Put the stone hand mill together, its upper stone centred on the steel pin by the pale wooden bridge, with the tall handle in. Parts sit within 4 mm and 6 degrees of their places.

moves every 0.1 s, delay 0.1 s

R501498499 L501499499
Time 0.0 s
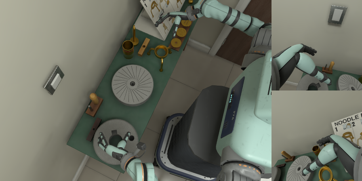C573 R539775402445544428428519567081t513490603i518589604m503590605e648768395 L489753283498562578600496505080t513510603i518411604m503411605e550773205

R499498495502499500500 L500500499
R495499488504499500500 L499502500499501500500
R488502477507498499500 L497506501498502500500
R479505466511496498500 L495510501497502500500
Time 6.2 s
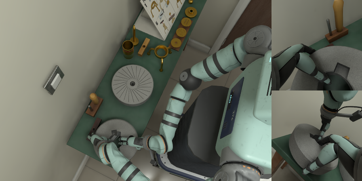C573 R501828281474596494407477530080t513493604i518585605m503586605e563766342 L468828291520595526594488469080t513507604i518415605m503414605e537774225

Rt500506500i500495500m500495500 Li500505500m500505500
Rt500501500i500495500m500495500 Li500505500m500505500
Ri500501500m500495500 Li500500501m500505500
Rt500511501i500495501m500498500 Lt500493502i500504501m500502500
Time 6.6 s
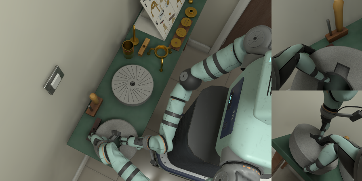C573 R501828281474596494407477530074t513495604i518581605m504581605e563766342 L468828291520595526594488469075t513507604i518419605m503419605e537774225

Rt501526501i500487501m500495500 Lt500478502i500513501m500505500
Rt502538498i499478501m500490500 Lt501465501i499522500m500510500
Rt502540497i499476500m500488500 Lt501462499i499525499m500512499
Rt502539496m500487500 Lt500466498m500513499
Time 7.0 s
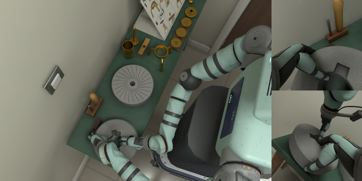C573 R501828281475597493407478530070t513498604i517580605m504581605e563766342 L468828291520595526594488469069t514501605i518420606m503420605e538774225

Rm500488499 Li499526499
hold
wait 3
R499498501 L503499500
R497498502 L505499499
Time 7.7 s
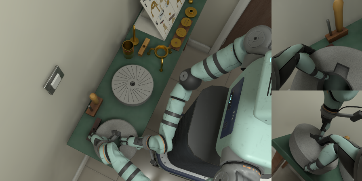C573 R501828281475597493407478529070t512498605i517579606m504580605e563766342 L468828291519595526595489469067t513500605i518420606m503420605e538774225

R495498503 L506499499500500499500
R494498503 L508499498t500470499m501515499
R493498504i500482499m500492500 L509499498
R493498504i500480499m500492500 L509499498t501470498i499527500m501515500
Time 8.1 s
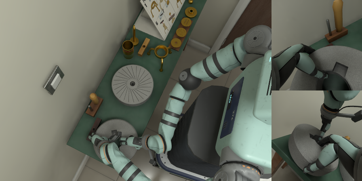C573 R500827281475597493407478529069t512494604i517575606m504577605e563766342 L469828291520594526595489470067t513496606i518417605m503417605e538774224

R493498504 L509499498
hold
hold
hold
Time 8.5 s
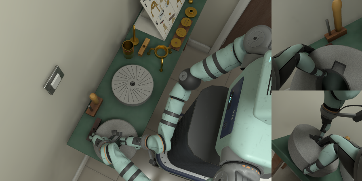C573 R499827281475597493407478529069t512492603i517573606m503575605e563766342 L470827290521594526594488469067t512492606i518413603m503413605e539774224

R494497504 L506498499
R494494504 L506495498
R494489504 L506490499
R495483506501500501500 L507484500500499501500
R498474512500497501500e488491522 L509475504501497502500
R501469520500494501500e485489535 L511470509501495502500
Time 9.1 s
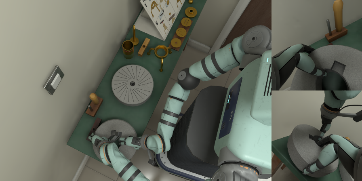C573 R499825282475597493407478528069t512492603i517572606m504574606e561765346 L470825290521594526595487471067t512491607i517412603m503412605e539774223

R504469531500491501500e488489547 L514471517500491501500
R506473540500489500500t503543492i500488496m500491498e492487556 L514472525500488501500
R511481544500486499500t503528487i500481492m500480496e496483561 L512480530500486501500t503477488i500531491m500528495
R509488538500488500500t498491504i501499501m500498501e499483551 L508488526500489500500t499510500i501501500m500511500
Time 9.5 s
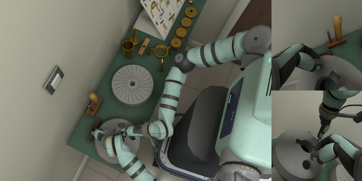C573 R501814293475596490404477517015t514533601i517555604m504567605e558762363 L474815297516594528598488483021t513469604i517441605m504430605e541776227

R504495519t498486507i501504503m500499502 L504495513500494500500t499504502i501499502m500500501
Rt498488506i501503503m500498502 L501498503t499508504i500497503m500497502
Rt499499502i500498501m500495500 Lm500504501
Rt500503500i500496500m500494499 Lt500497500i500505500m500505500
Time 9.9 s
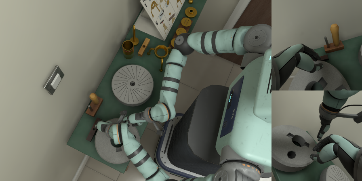C573 R502812303476596487403477507015t513528604i518553605m504558606e558757376 L475812304513595530599488494014t513470604i518448605m504439605e542778233

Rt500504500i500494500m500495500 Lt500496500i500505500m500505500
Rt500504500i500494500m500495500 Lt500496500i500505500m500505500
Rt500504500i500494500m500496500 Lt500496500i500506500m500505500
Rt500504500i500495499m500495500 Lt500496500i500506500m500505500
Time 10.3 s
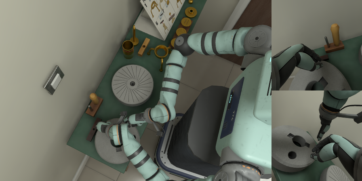C573 R503812302476596487403477507005t513532604i518547606m504553605e558757376 L475812304513594530599488493005t513467604i518452606m504445605e542778233

Rt500501500i500498500m500497500 Lt500499500i500502500m500504500
R501494496500501500500t500491500i500511500m500504500 L500499498499501500500t500510500i500489500m500498500
R501489491500503501500t500485500i500515500m500511500 L499499495498504499500t500516500i500486500m500491500
R501487480501507502500t500481500i500518500m500515500 L496500490495507498500t500520500i500478500m500486500
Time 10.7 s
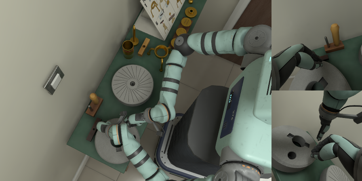C573 R503810301476596488403477508007t513530605i518548606m504551605e558758374 L475812303514595529599488492007t513469605i518451606m504449605e541777233

R500487468501510502500t500480500i500519500m500517500e499512460 L492502484492511498500t500520500i500481499m500483500
R500499462501511503500t500481500i500519500m500517500e501512451 L490503481491513497500t500519500i500482499m500482500
R501516463501511503500t500481500i500519499m500518500e501506447 L491504481491513497500t500519499i500483499m500481499
R501521473500509503500t500482499i500518499m500518500e500501457 L493503486493510498500t500518499i500483500m500482500
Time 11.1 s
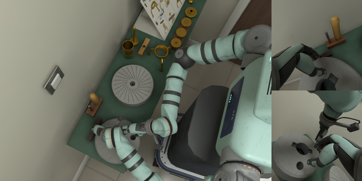C573 R502809288472596493406474522053t513507605i518572606m503572605e558763354 L472814296522597515596482477053t513493605i518427605m504428606e535773229

R501517485500506502500t500485498i500513498m500515500e502501471 L496502491495507498500t500515498i500487499m500485500
R501510494500503501500i500507498 L499501496497504499500i500492499
hold
R502499501
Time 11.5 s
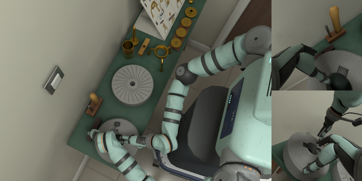C573 R502816282469595496409472529081t513491604i518586605m503589606e559763346 L470816292525597507593478470080t513509604i518411604m504411606e533771229

R502499501500500500500 L501498501
hold
hold
hold
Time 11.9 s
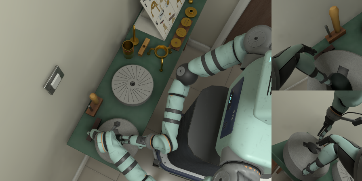C573 R502816282469595496409472529081t513490603i518585605m503590606e559763346 L470816292525597507593478470080t513511603i518412605m504410606e533771229

hold
R501498501
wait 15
R501499500
R501501500 L501501501
R501504501 L502505501
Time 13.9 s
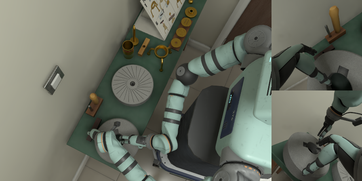C573 R502816282469595495409472529081t513490603i518585605m503590606e559763346 L470816292525597507593478470080t513511603i518412605m504410606e533771229

R502509501 L502509500
R502513501 L501512500
R501514501500501500500 L501514500
R501513500 L501514501
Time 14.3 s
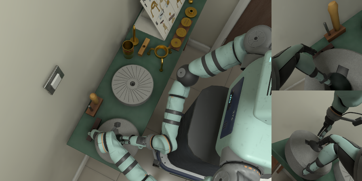C573 R502821282469595496409472529081t513490603i518585605m503590606e560764345 L470820292525597507593478470080t513511603i518412605m504410606e533771229

R501513500 L502513501
R501511501 L502511500
R501508501 L501508500
R501505501 L501505501
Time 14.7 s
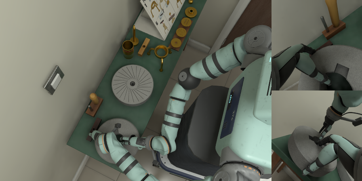C573 R502827282469595496409471530081t513490603i518585605m503590606e562765342 L470826292525597507593478470080t513511603i518412605m504410606e534772231

hold
R502500500i500504499
Ri500504499
R501499501i500504499
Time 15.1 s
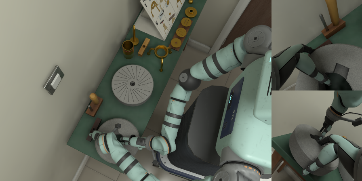C573 R502828282469595496409471530081t513489603i518587605m503590606e562765341 L470828292525597507593478470080t513511603i518412605m504410606e534773231

hold
Ri499500500 Li499498499
Ri500499500
hold
hold
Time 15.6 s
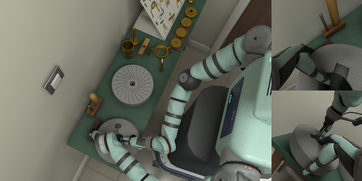C573 R502829282469595496409472530081t512489603i517589604m503590606e562765341 L470828292525597507593478470080t513511603i517412605m504410606e534773231

Ri500501500
hold
Li501497499
hold
hold
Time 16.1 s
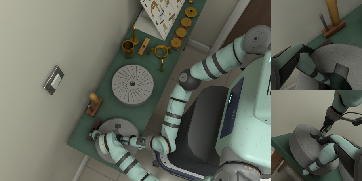C573 R502829282469595496409472530081t512489603i518590604m503590606e562765341 L470828292525597507593478470080t513511603i517412604m504410606e534773231

Rt500505501i500495501m500495499 Lt500490501i500505501m500505499
Lm500505500
Rt500505501i500494501m500495500 Li500506501m500505500
Ri500494500m500494500 Lt500499500i500506500m500505500
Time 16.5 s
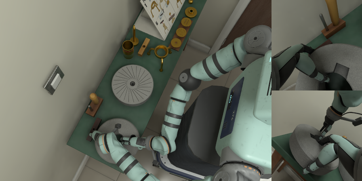C573 R502829282469595496409472530080t513493604i518585605m503585605e562765341 L470828292525597507593478470076t513503604i518415605m504414605e534773231

Ri500498500m500494500 Li500506500m500505500
Ri500501500m500495500 Li500501500m500505500
Rt500503501i500498501m500499501 Lt500485501i500507501m500503500
Rt500515502i500489501m500496500 Lt501471500i499516502m500506501
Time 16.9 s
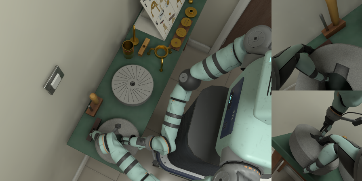C573 R502829282469595496409472530076t513493604i518583605m504580605e562765341 L470828292525597507593478470073t513504604i518418605m504418605e534773231

Rt501529502i500481501m500491500 Lt502459496i499525501m500511500
Rt502540499i500475500m500487499
Lt502464495i499526500m500513499
Rt502539498
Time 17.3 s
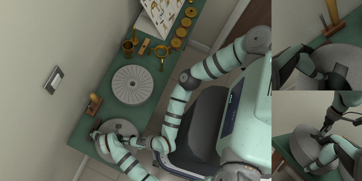C573 R502829282469595496409472530072t512495605i518580605m504579605e562765341 L470828292524597507593479470069t512499604i518418605m503418605e535773231

hold
hold
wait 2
R500499501 L501499500
R497499501 L503499500
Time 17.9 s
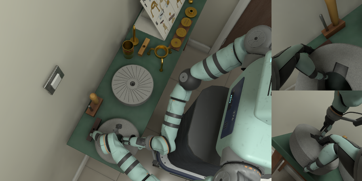C573 R502829282470595495409473530071t512496605i518579605m504579605e562765341 L470828292523597507593480470068t512499604i518418605m503418605e535773230

R495499502 L505499499
R494499503 L507499498
R492499504i500482500m500491500 L508499498t503468496i499529500m501516500
R491499505t502542499i500481499m500492499 L510499497t503470497m501519500
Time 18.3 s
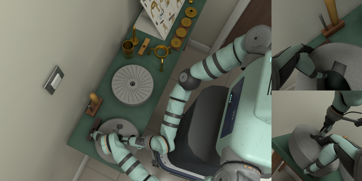C573 R501828282470595495409473530071t512491603i517574606m504575605e562765341 L471828292523597507593480470068t512494604i518414604m503414605e536773230

R491499505 L510499497t503469495i499529501m500517500
hold
hold
hold
L507500499
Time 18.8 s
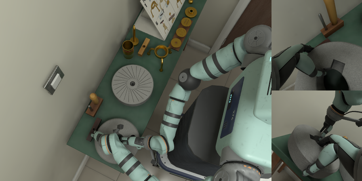C573 R500828282469595495409472530071t512489602i517571606m504572605e562765341 L472828291525597506593478470068t512490605i519409602m503409604e536773229

R492499505
L508499498
R491497505 L509498498
R491495505 L508497498
R492493505 L508494498
R492489506 L509490499
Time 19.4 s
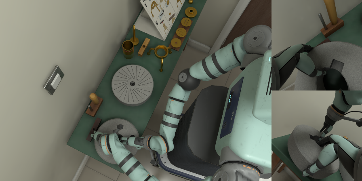C573 R500828282469595495409472530071t512488602i517571606m504572605e562765341 L472828291525597506593478470068t512488605i519408602m503408604e536774229

R493486506 L509487500
R495484507 L510485501
R495485507500500500500 L511487501
hold
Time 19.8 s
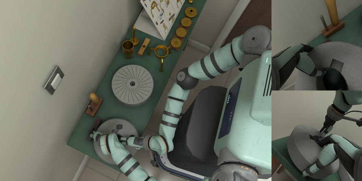C573 R500825282469595495409472530071t512488602i518570606m504572605e561765343 L472825291526596506593477470067t512487605i519407601m503407603e536773228

R494491506 L509493500
hold
hold
R493491506 L508493500
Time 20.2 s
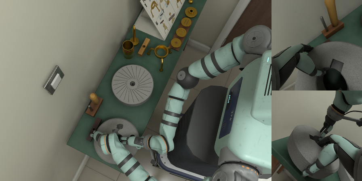C573 R500825282469595495409472530071t512488602i518570606m504572605e561765343 L472824291526596506593477470067t512487605i519407601m503407603e536773228

R494489507500499500500 L509491500
R494485508500498500500 L509487500501498501500
R494482510500497500500 L509484500500496501500
R495480513500496500500 L509482503500495502500
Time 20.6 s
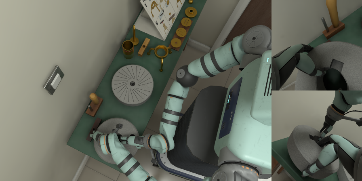C573 R500823282469595494408472527071t512488602i518570606m504572605e561764345 L472822290526596507593477472067t512487605i519407601m503407603e536773228

R495479517501494500500e487488526 L509481506501494502500
R496480524501491500500e485484536 L510482511501491501500
R498482532500488500500e487482546 L512484517500488501500
R499486540500486500500e490478553 L514487523500486502500
